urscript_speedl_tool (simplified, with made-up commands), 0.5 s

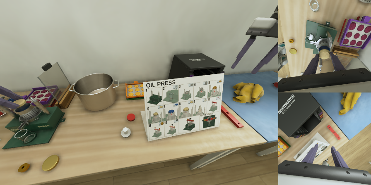R 452 184 370, 0 100 0, 74 0 -68, 58. L -571 317 294, 29 94 17, -52 0 86, 49. Base. Head 0 41. Camera 501, 0 66 75, 100 0 0

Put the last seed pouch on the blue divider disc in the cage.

right: speedl(in_tool([0.000, 0.000, 0.000, 0.00, 0.00, 0.00]), a=5)
right: rq_move(140)
left: speedl(in_tool([0.014, 0.000, 0.040, 0.00, 0.00, 0.00]), a=5)
left: rq_move(162)
set_base([0.000, 0.000, 0.000])
set_head([0.00, 0.00])
